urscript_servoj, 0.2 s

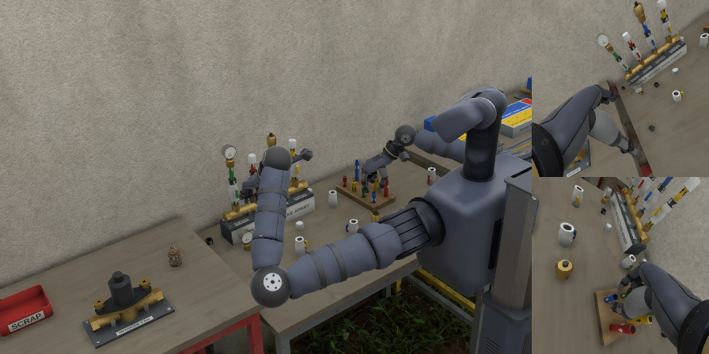R joints 56 39 -53 94 73 -68 -12, 577 -133 75, -1 1 -100, 57 82 0, 13, tips 15 27 125, 15 67 125, 6 44 74, -10 40 66, -22 40 60. L joints 45 78 -9 123 79 -96 34, 437 375 285, 0 0 -100, -100 0 0, 96, tips 15 12 123, 21 -106 124, 4 -106 125, -13 -107 122, -28 -104 102. Torso joints 594. Base. Camera -756 1034 1173, 75 -42 -50, -53 -85 -8
servoj([0.9856, 0.6887, -0.9209, 1.6461, 1.2797, -1.1954, -0.2135]) # right
rq_move(221) # right
set_thumb([0.015, 0.027, 0.125]) # right
set_index([0.015, 0.067, 0.125]) # right
set_middle([0.006, 0.044, 0.074]) # right
set_ring([-0.010, 0.040, 0.066]) # right
set_little([-0.022, 0.040, 0.060]) # right
servoj([0.7899, 1.3570, -0.1610, 2.1429, 1.3848, -1.6742, 0.5962]) # left
rq_move(0) # left
set_thumb([0.015, 0.012, 0.123]) # left
set_index([0.021, -0.106, 0.124]) # left
set_middle([0.004, -0.106, 0.125]) # left
set_ring([-0.013, -0.107, 0.122]) # left
set_little([-0.028, -0.104, 0.102]) # left
set_torso([0.594])
set_base([0.000, 0.000, 0.0000])

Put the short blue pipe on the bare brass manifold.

servoj([0.9571, 0.6870, -0.9292, 1.6402, 1.2568, -1.1626, -0.2265]) # right
rq_move(242) # right
set_thumb([0.015, 0.034, 0.125]) # right
set_index([0.015, 0.063, 0.125]) # right
set_little([-0.021, 0.040, 0.060]) # right
servoj([0.7886, 1.3579, -0.1601, 2.1431, 1.3856, -1.6733, 0.5962]) # left
set_base([0.000, 0.000, -0.0004])
